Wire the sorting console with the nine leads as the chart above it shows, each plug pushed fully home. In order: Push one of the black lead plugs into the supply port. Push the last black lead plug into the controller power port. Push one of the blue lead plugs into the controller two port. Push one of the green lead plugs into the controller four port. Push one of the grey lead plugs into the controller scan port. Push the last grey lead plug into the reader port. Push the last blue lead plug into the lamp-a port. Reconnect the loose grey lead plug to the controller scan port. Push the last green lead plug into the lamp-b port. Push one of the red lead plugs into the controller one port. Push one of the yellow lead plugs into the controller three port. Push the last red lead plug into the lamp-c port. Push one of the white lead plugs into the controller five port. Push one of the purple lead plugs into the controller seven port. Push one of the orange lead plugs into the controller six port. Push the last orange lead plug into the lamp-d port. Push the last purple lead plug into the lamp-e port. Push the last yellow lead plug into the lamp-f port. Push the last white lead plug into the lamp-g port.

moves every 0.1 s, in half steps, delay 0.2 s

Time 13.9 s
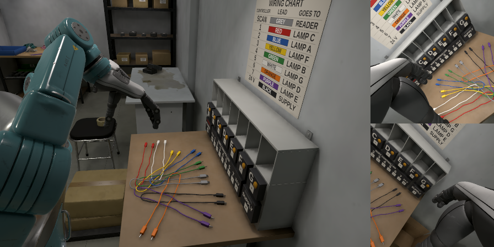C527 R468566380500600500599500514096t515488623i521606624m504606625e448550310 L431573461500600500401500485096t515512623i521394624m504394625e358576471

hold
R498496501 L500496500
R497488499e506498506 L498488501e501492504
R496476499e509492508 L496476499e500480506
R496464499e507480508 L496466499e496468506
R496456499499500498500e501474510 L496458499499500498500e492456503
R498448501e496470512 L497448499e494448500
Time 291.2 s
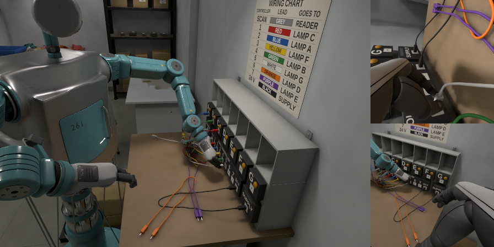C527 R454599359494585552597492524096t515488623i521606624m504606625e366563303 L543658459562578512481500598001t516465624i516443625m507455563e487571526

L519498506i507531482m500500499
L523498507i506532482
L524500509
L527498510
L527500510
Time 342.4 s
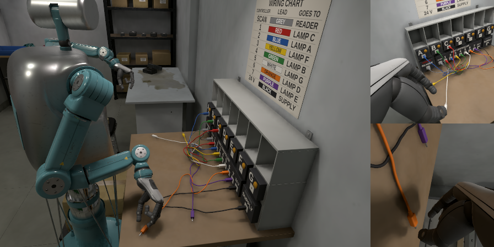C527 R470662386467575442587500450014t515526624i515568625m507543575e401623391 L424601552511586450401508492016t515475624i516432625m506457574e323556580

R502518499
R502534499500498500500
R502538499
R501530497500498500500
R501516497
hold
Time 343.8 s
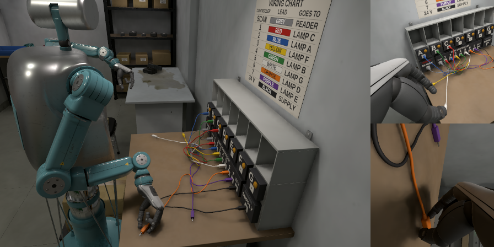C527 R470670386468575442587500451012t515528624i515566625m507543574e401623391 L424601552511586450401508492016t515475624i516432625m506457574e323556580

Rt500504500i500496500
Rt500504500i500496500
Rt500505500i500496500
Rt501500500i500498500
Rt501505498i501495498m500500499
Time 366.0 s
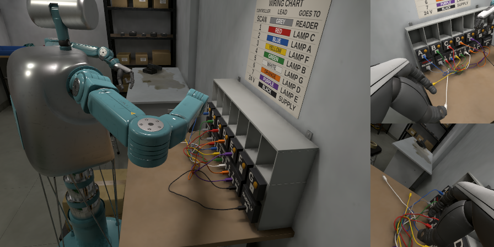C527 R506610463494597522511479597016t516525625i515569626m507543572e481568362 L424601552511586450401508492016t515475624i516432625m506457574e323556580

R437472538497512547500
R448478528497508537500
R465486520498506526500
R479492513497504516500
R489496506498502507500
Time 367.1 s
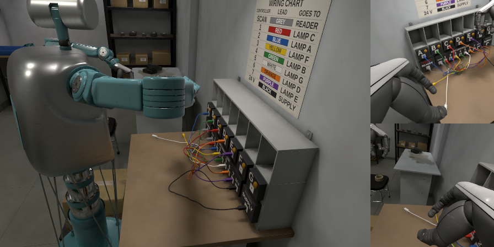C527 R485601473454586521530493595016t516525625i515569626m507544574e489545371 L424601552511586450401508492016t515475624i516432625m506457574e323556580

B500497478
B500496469
B500495461
B500494453
B499493445
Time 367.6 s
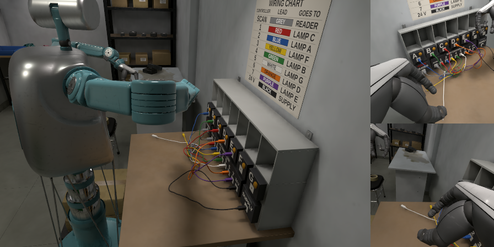C527 R487601464455586525537493593016t516525625i515569626m507544574e484545364 L432601548507586450400508500016t515475624i516432625m506457574e331556583

B499492439
B500491433
B500491429
B499490425
B499490422
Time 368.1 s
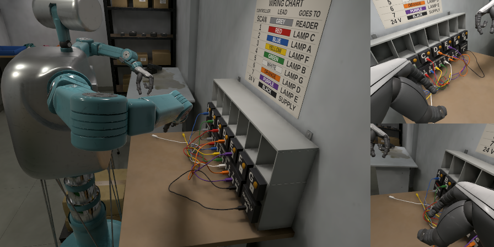C527 R488601437462586535557492581016t516525625i515569626m507544574e464545341 L453601531495586449403508523016t515475624i516432625m506457574e362556588

B499490421
B499490421
B499490421
B499490423
B500491426
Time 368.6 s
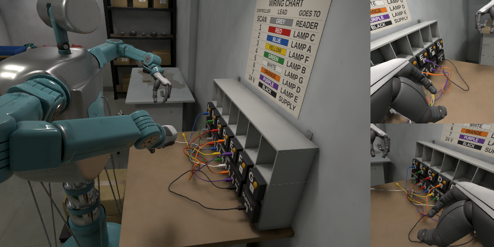C527 R480601402474586544579492561016t516525625i515569626m507544574e428545318 L475601502480586453414508551016t515475624i516432625m506457574e404556584

B500491430
B499492434
B499492440
B500493447
B500494455
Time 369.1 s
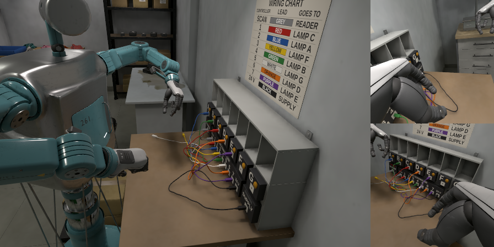C527 R464601373487586550593492537016t516525625i515569626m507544574e390545306 L486601471468586460431508572016t515475624i516432625m506457574e441556569

B500496463
B500497472
B500498481
B500498490
hold
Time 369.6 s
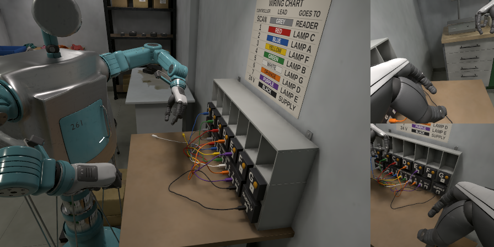C527 R453601361494586551597492524016t516525625i515569626m507544574e368545305 L488601455463586465442508581016t515475624i516432625m506457574e460556555

hold
hold
hold
hold
L513506519501494496500t500498500i500501500
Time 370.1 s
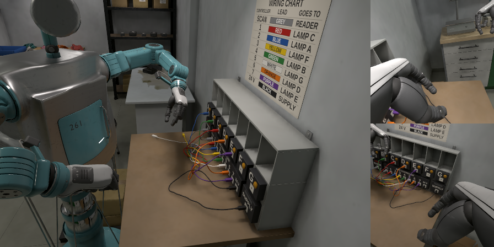C527 R452601360495586551597493522016t516525625i515569626m507544574e365545305 L488601453462586466443508582016t515475624i516432625m506457574e462556554

L526512540503488489500t500496499i500503499
L542518564503480482500t500499500i500501500
L552522580505474477500t500496499i500504499
L558526592508470474500t501491498i501508498m500500497
L558530599512468473500t501487497i501512497
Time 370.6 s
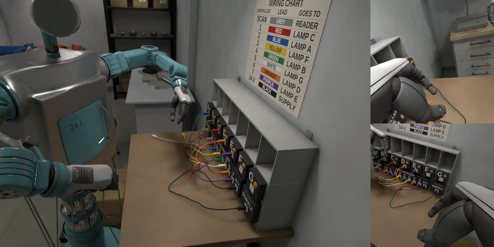C527 R452601359495586551597493522016t516525625i515569626m507544574e365545305 L495604462475590464436512576013t515473624i516433625m506457574e455559558

L557530603516466473500t500502501i500498501m500500501e431526521
L554530604521464474500t499508502i499492502e439526514
L549532604525462475500e443522513
L544534606528460476500i499496501e452514508
L538532608534460480500e465514503
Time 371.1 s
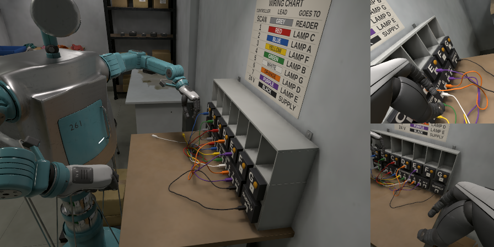C527 R451601359495586551597493522016t516525625i515569626m507544574e365545305 L511612489506596474419520556010t515471624i516435625m506457574e437566564

L532534608537458484500e475518500
L523534606540454489500
L512532606542452494500
L495530599543452503500
L477528590543452509500
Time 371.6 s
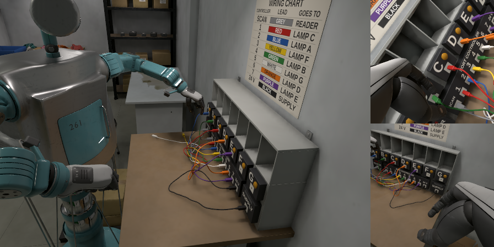C527 R451601359495586551597493522016t516525625i515569626m507544574e365545305 L519621519523597512406519528014t515473624i515432626m506457574e428570565

L455524580543454515500
L436528568538456519500
L440556547529464518500e541472497
L455586530520474515500e565462493
L475604515e579470484
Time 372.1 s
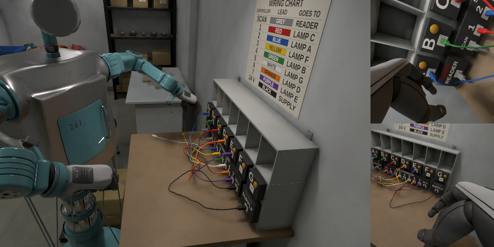C527 R451601359495586551597493522016t516525625i515569626m507544574e365545305 L508628542500587549400505492014t515474624i515432626m506457574e431568565

L491608503e582490475
L497596497
L499580498
L499558498
L499540498
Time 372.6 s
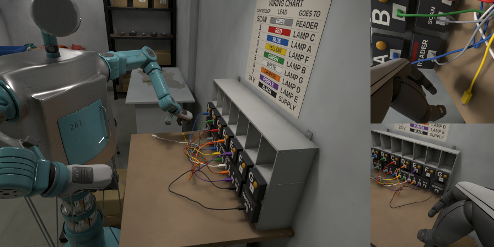C527 R451601359495586551597493522016t516525625i515569626m507544574e365545305 L503654545492583555401501485014t515474624i515432626m506457574e450564560

L500520500e508510493
hold
hold
hold
hold
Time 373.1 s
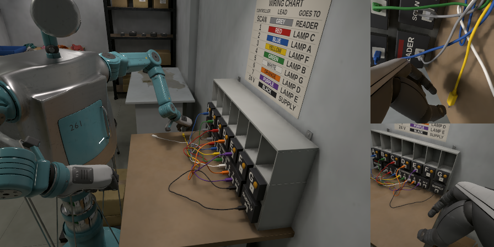C527 R451601359495586551597493522016t516525625i515569626m507544574e365545305 L503661545492583555401500485014t515474624i515432626m506457574e456566557

hold
L498522501503498501500
L498542501505496503500
L498546501505496503500
L498536501504496501500
L498520501
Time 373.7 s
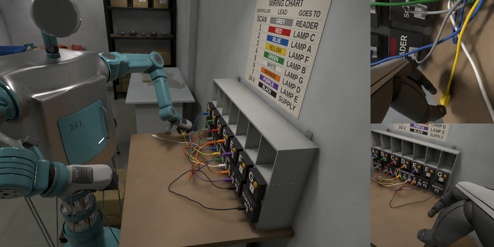C527 R451601359495586551597493522016t516525625i515569626m507544574e365545305 L503666545490582556401500483014t515474624i515432626m506457574e459568555

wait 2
L500504500
Lt501500500
L500502500t501495500i501505500
hold
Li501506500
L498502501t501496500i501507500
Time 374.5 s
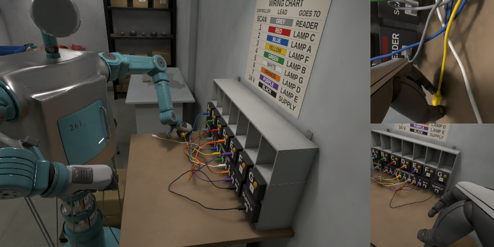C527 R451601359495586551597492522016t516525625i515569626m507544574e365545305 L503670545489581557402500482014t514474624i515433625m506457574e463571552

Lt500496500i501507499
Lt500496500i501508499
Lt500496500i501508499
Lt500496500
Lt500498500i501504499
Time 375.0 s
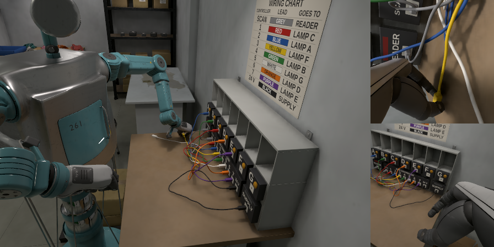C527 R451601359495586551597493522016t516525625i515569626m507544574e365545305 L503669545490581557402500482004t515467624i515439626m506457574e463571552

Lt501494498i502509497m500500498
Lt501489496i502513495m500500497
L500500500500500500500t501488495i502514494m500500497
Lt501487496i502515495m500500497
Li502513496m500500497
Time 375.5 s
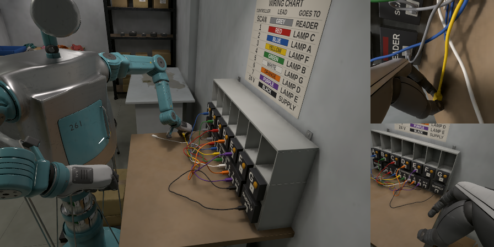C527 R451601359495586551597493522016t516525625i515569626m507544574e365545305 L503669545490581557402501482001t515465624i516441626m507457573e463571552

Lm500500497
Lt501488496i502511496
Lt501495499i501505499m500501500
Lt500501500i500500499m500500502
Lt500501500i500499500
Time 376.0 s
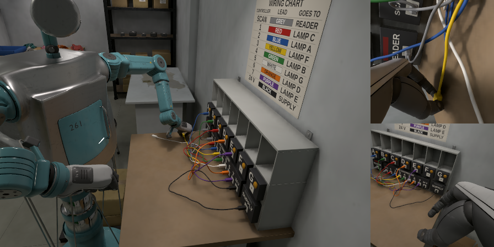C527 R451601359495586551597493522016t516525625i515569626m507544574e365545305 L503669545490581557402501482001t515465624i516442626m507456569e463571552

Lt500502500i500498500
Lt500502500i500498500
Lt500502500i499497500
hold
Lm500500501
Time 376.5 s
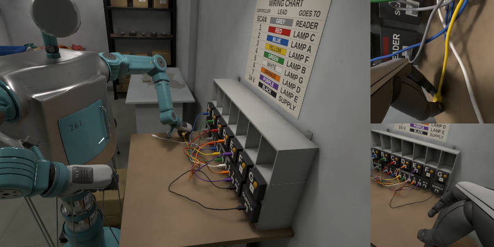C527 R451601359495586551597493522016t516525625i515569626m507544574e365545305 L503669545490581557402501482005t515468625i516440626m507456571e463571552

Lm500500502
hold
Lm500500502
hold
hold
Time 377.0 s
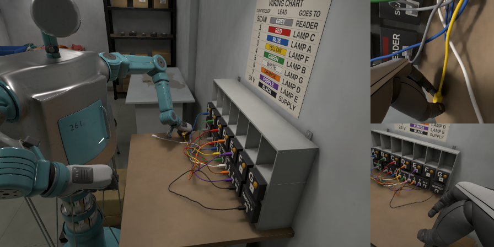C527 R451601359495586551597493522016t516525625i515569626m507544574e365545305 L503669545490581557402501482007t515469625i515438626m507456572e463571552

Lm499500501
hold
L502500499m500500501
L502500499499500503500
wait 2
Lt500497500i500503500
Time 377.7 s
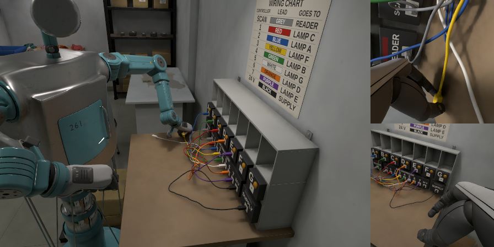C527 R452601359495586551597493522016t516525625i515569626m507544574e365545305 L504669545489581557402499482007t515469625i515438626m506456574e463571552

Lt500494500i501506500
Li501507500
Lt500494500i501507500
Lt501494498i501507497m500500499
Lt501488495i502513494m500500497
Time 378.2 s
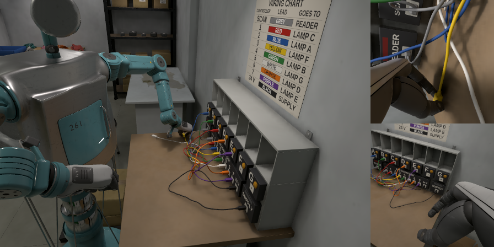C527 R451601359495586551597493522016t516525625i515569626m507544574e365545305 L504669545489581557402499482003t515466625i516441626m507456574e463571552

Lt502485494i503516493
Lt502489496i502510496m500500497
Lt501492498i501507498m500500497
Lm500500497
Lm500500497
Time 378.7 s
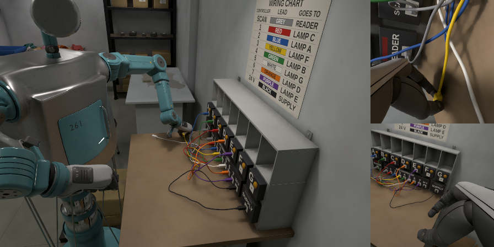C527 R451601359495586551597493522016t516525625i515569626m507544574e365545305 L503669545489581557402499482001t515465624i516443625m507456571e463571552

Lm500500497
hold
Lm500500497
hold
Lm500500497
Lt502488496i502511496m500499498
Lt502483494i503516494
hold
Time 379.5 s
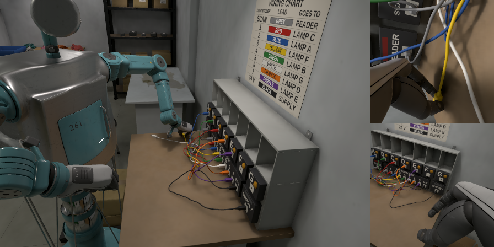C527 R451601359495586551597493522016t516525625i515569626m507544574e365545305 L503669545489581557402499482002t515466624i516442626m507456565e463571552

Lt502483494i503517493m500500499
hold
hold
L492492515
L485482532
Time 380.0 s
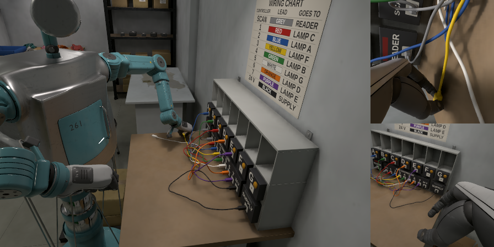C527 R451601359495586551597493522016t516525625i515569626m507544574e365545305 L504669545489581557402499482001t515465624i516443625m507455563e463571552

L484478546506498500500
L484480552511494501500
L482482554514494504500
L483484556516494503500
L483486556518494503500
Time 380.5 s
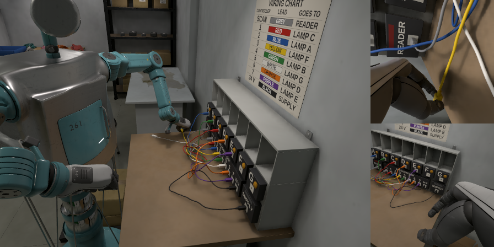C527 R451601359495586551597493522016t516525625i515569626m507544574e365545305 L500665553488579560402500480001t515465624i517443625m507455563e457568556

L482486554516492503500
L482486552516492503500
L483486550516494503500
L487490542514496504500
L489492531509496503500
